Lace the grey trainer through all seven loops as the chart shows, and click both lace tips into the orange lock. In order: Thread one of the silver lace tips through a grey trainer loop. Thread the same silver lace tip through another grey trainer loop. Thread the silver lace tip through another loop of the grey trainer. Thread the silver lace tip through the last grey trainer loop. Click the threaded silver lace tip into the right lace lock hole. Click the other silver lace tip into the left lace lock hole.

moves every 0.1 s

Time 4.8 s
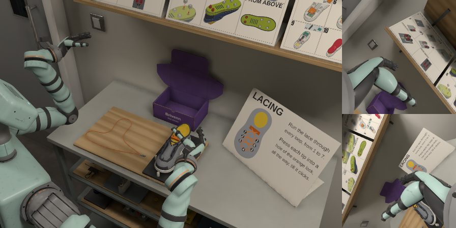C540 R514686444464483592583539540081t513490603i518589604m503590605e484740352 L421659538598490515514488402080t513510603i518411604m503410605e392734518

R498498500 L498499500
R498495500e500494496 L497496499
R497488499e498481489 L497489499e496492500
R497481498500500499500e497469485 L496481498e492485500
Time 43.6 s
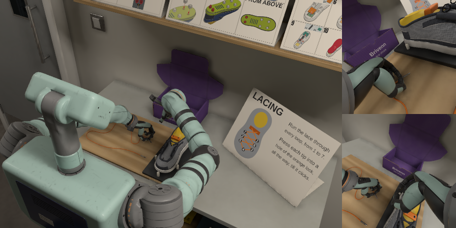C540 R492744521455589499546524585004t515528591i515551592m506537563e528706431 L474783530521594473421500439000t515468590i516456592m505463557e389721489

L500490498t500498499i500503499
hold
hold
Lt500497499
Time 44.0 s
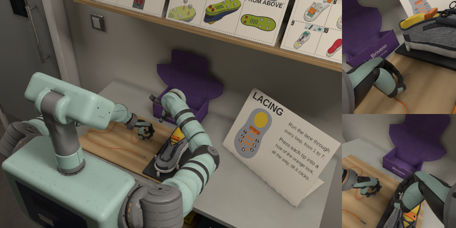C540 R492744521455589499546524585004t515528591i515551592m506537563e528706431 L474782530521594473421500439000t515469590i516456592m505463555e388720489

hold
hold
R500498498
hold
R501498498
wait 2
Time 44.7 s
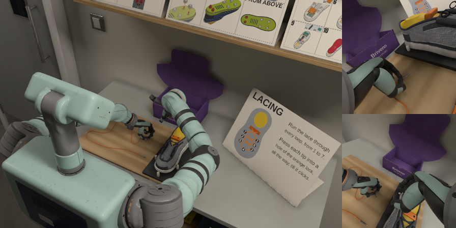C540 R492744521455589499546524585004t515528591i515551592m506537563e528706431 L474782530521594473421500439000t515468591i516456592m505463555e388720489

L500493499t501496498i501504497m500500501
L500488499t501495498i501505497m500500499
L500484499
L500481498t500494497m500500498
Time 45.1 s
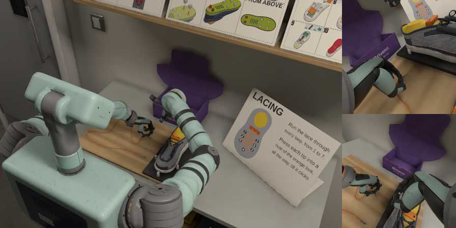C540 R492744521455589499546524585004t515528591i515551592m506537563e528706431 L474777530521594473421500439000t515468591i516456592m505463555e386718490

L500478494502497498500i501506497m500499498
L499476491503493496500
L498477489503490495500t501494497
L499478488504489494500t501492496i502507495
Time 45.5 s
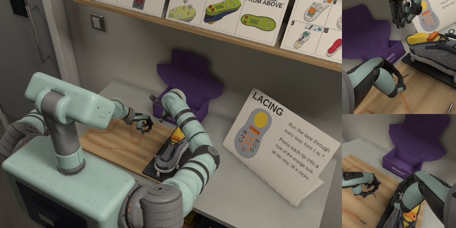C540 R492744521455589499546524585004t515528591i515551592m506537563e528706431 L474767527529594481429508430000t515468591i516457592m505462553e379715491

L499479487504489494500t501491495i502509494
L500479487504488494500t501490495
L500480489504488494500t501489494i502510493
L500482489504488494500t502488493i503511492
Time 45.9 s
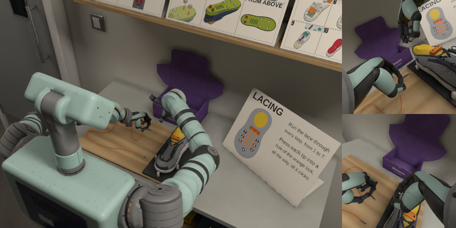C540 R492744520455589499546524585004t515528591i515551592m506537563e528706431 L474759524539592491442517421000t515468591i516457592m505462553e372719487

L499485490504490495500
L500488492503492496500
L500493495502495497500
Lt501489494i502510493
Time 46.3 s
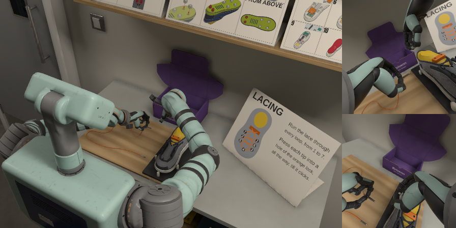C540 R492744520455589499546524585004t515528591i515551592m506537563e528706431 L474754521546589501453525415000t515468591i516456592m505462553e371725482

Lt501493496i502507495
Lt501494497i501506496
hold
hold
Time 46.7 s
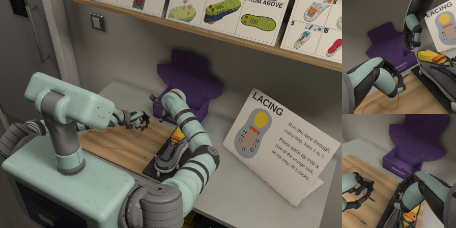C540 R492744521455589499546524585004t515528591i515551592m506537563e528706431 L474755521546589501453525415000t514468591i516456592m505462553e371725482

R499499497
R492502496500501499500
R485506494500502497500
R479509493500502496500
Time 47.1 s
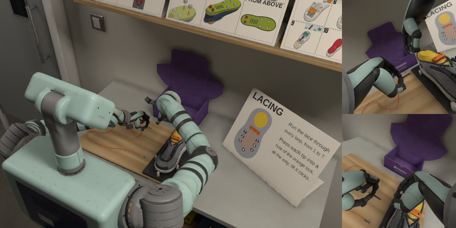C540 R487747519458591500549523584004t515528591i515551592m506537563e527707431 L474755521546589501453525415000t515468591i516456592m505462553e371725482

R477511492500502496500
R478510493500502496500
R483509495500502497500
R488508497
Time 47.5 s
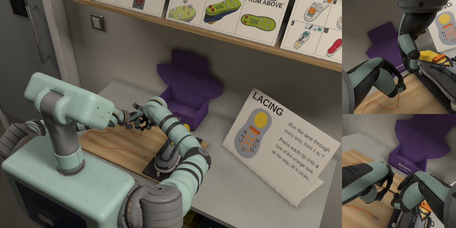C540 R479752517462593501552521583004t515528591i515551592m506537563e522709432 L474755521546589501453525415000t515468591i516456592m505462553e371725482

R493507500 L501498498
R497506501
R499504500
R499501499
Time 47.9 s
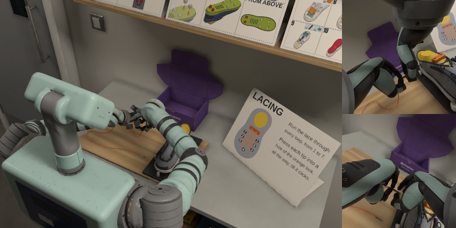C540 R477755518462593501552521583004t515528591i515551592m506537563e519710433 L474754521546589501453525415000t515468591i516456592m505462553e371725482

hold
hold
Rt500505500i500495500
hold
Ri500495500
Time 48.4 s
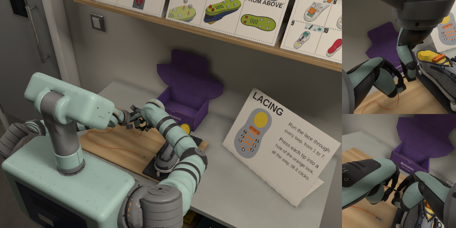C540 R477755518462593501552521583000t515532591i515547592m506537563e519710433 L474754521546589501453525415000t515468591i516456592m505462553e371725482

Rt500503500i501495500
Rt500503500i500499500
Rt500500499i500499499
Rt501502497i501497497m500500498
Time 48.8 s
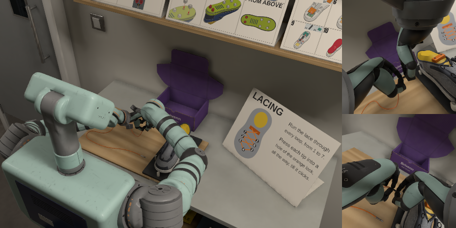C540 R477755518462593501552521583000t515533591i515546592m506537563e519710433 L474754521546589501453525415000t514468591i516456592m505462553e371725482

Rt501504497i501494496m500500497
hold
Rm500500497
Rm500500497 Lt501495497i501505496
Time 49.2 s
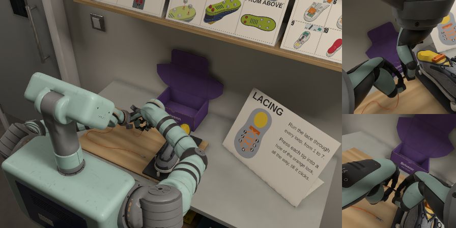C540 R477755518462593501552521583000t515533590i516545591m506537559e519710433 L474754521546589501453525415000t514468591i516456592m505462553e371725482

Rt500503499i501496499 Lt500498498i500500498m500500503
Rt500501499i500498499m500500497 Lt500502499i499495499m500503506
Lt500504500i499493500m500503507
Lm500500506
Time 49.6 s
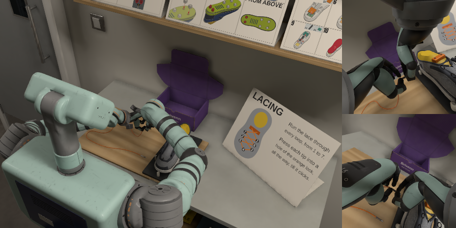C540 R477755518462593501552521583000t515532590i516545591m506537556e519710433 L474754521546589501453525415000t514471590i515451591m505465559e371725482

hold
Lm500499502
hold
L499496500m500500501
L495492501
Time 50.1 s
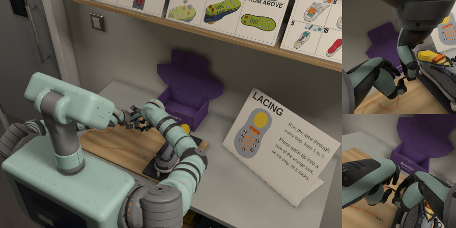C540 R477755518462593501552521583000t515532590i516545591m506537556e519710433 L473754521546589501453525415003t514472590i515449592m505464562e371725482

L493489502
L492488503
L494490502
hold
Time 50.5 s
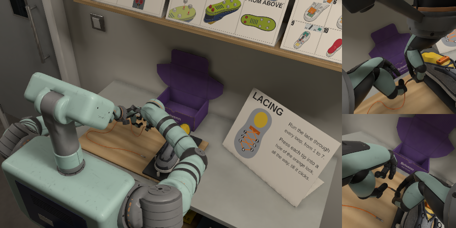C540 R477755518462593501552521583000t515532590i516545591m506537556e519710433 L471750523546589501453525415003t514472590i515449592m505464562e368722484

hold
hold
L503501497499501500500
L506505495499502499500
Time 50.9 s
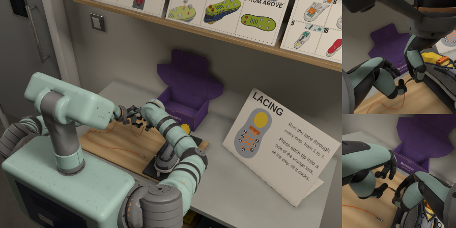C540 R477755518462593501552521583000t515532590i516545591m506537556e519710433 L471751522546589500452524415003t514472590i515449592m505464562e368722484

L507507494499502498500
L507507494499502498500
L507505494499502498500e503501500
L505503495499501498500
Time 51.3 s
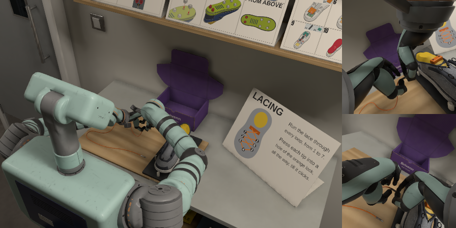C540 R477755518462593501552521583000t515532590i516545591m506537556e519710433 L474754521548588497451524416003t514472590i515449592m505464562e369724483

L502501497499501499500
hold
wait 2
Lt501495500i501505500
hold
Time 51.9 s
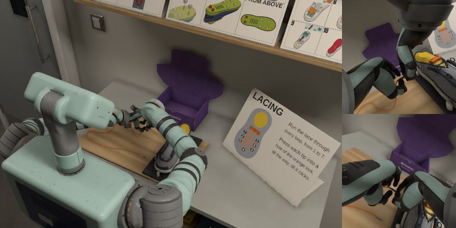C540 R477755518462593501552521583000t515532590i516545591m506537556e519710433 L474755520549587496450524417002t514472590i515450592m505464562e370724483

Lt500496500i500505500
Lt500497500i501505499
Lt500497500i501505499
Lt500499500
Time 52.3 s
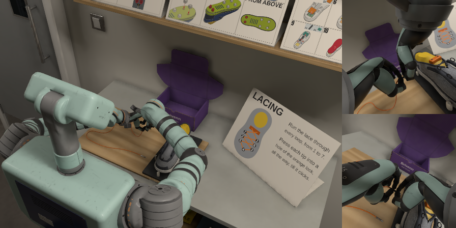C540 R477755518462593501552521583000t515532590i516545591m506537556e519710433 L474755520549587496450524417000t515468591i516455592m505464562e370724483

Lt500497497i500504497m500500499
Lt500496497m500500498
Rt500501500i500499500 Lt501493496i501506496m500500497
Rt500500501i500499500 Lm500500497
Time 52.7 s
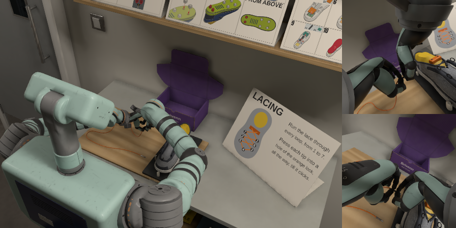C540 R477755518462593501552521583000t515532590i516545591m506537556e519710433 L474755520549587496450524417000t515468591i516456592m505463560e370724483

Rt500499500i500501500 Lt501492496i501507496m500500497
Rt500498500i500502500 Lt501491496m500500497
Rt500497500i500503500 Lt501491495i502508495
Rt500497500i499503500
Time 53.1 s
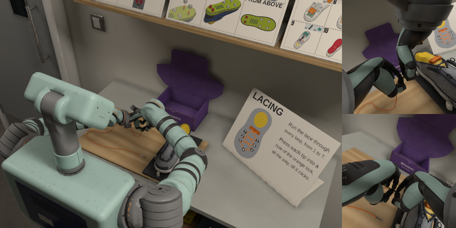C540 R477755518462593501552521583000t515531590i516546591m506537556e519710433 L474755520549587496450524417000t515468591i516456592m505463557e370724483

Ri499504500m500500501 Lt501490494i502509494m500500498
Rm500500503
Rm500500505 Lt501488493i502510493m500500498
Rm500500505
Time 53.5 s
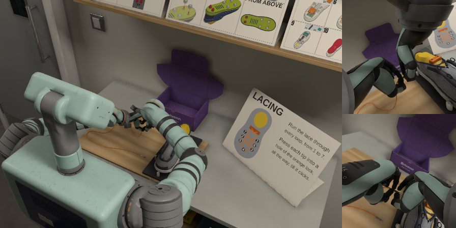C540 R477755518462593501552521583002t515529590i515550591m506537557e519710433 L474755520549587496450524417000t515468591i516456592m505463555e370724483

Rm500500502 Li502511493m500499498
Rm499500502
hold
hold
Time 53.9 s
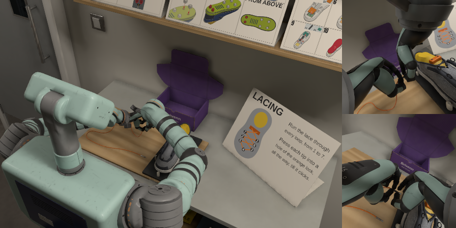C540 R477755518462593501552521583003t515528590i515551592m505537562e519710433 L474755520549587496450524417000t515468591i516456592m505462553e370724483

R502495497m500500501
R503492496
R505491496
R508489497
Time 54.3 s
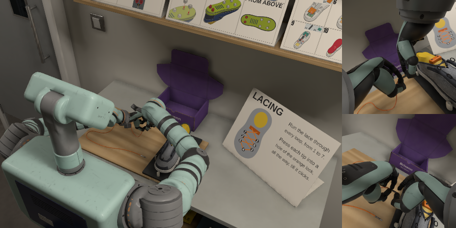C540 R478753517462593501552521583003t515528590i515551592m505536562e521710432 L474755520549587496450524417000t515468591i516456592m505462553e370724483

R512488499500499501500 L500498499501498501500
R516487501500499502500 L499497500502497503500
R521487503500498503500 L499496500502497503500
R523487505500497505500 L499496500502497503500
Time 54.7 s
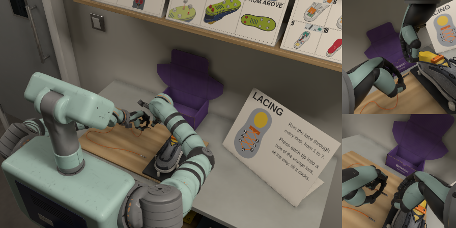C540 R485747518460592500550522584003t515528590i515551592m505536562e525708431 L474754521547588499453524415000t515468591i516456592m505462553e370724483

R521489505500498505500 L499498500
R516491503501498503500
R510494501501499501500
hold
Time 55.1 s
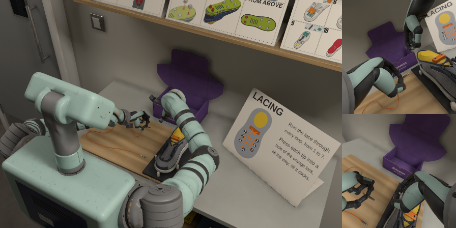C540 R492744520455589499546524585003t515528590i515551592m505536562e528706431 L474754521545589501453524415000t515468591i516456592m505462553e371724483

hold
hold
R507502488501500499500t500501500i500498500 L512498492503500501500
R515506477502501497500t500502500i500498499m500500499 L525499486505501502500
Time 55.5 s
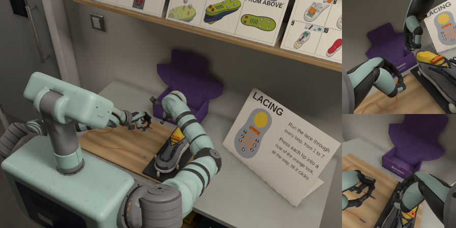C540 R494745517457590500547523585002t515529590i515550592m505536562e530707429 L477754519544590503453526416000t515468591i516456592m505462553e373726483

R522508469504501496500t500501501i500498500m500500501 L533499481506503503500
R525509465504501496500t500500501m500500501 L536499479507503503500
R525510465503501496500t500502499i500497499m500500499 L534500480506502502500
R523511467503500496500t500499500i500499500m500501500e525509469 L530501483505501501500e529506497
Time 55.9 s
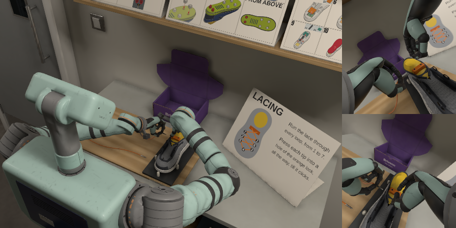C540 R505750504463593507550514586000t515530590i515548591m505536562e542714416 L492755512541591509449531420000t515468591i516456592m505462553e386731481

R518511472502500497500t500502499i500498499m500500499 L523503486
R513512479501500498500t500501501i500499501m500500501 L517505488
R507512488t500501500i500499500 L512505490500501500500
R502512495500500499500t500503499i500497499m500500499 L509505491
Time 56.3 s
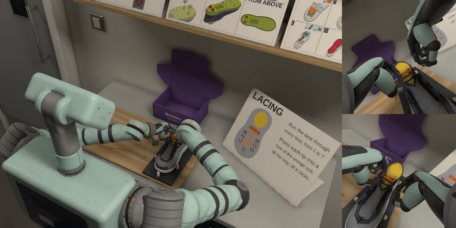C540 R510756496465593508550511586000t515531590i515547592m505536562e549717406 L500757507541591510448532421000t515468591i516456592m505462553e395733479

R499512499t500500499i500499500m500501500 L505505490
R497512501t500502499i500497499m500500499 L502505490
R497509501t500500501i500501501m500500501 L500503491
R497505501t500496501i500504500 L499501493
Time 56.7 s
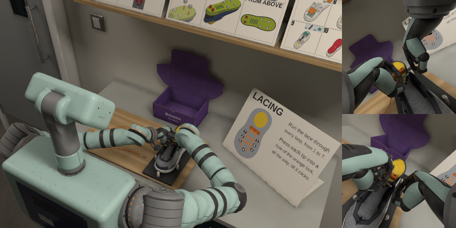C540 R509761497465593508550511586000t515532590i516546591m505536562e547720406 L501760503541591510448532421000t515468591i516456592m505462553e397735477

R498502500t500494501i499507500 L499500496
hold
hold
hold
hold
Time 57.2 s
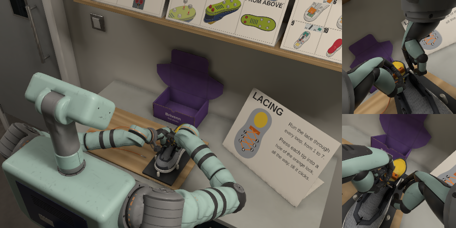C540 R509761497465593508550511586005t515527590i515552591m505536562e546720406 L501760503541591510448532421000t515468591i516456592m505462553e396736476

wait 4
R499499500
L499499500
hold
R499498499 Lt502488492
hold
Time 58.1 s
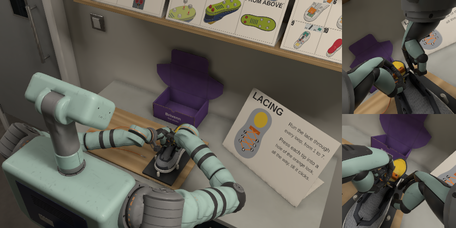C540 R509762497465593508550511586005t515527590i515552591m505536562e546720406 L501760503541591510448532421000t515468591i516456592m505462553e396736477

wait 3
L500498498
R499498499 L501498498501500501500
R498498499
L501498498
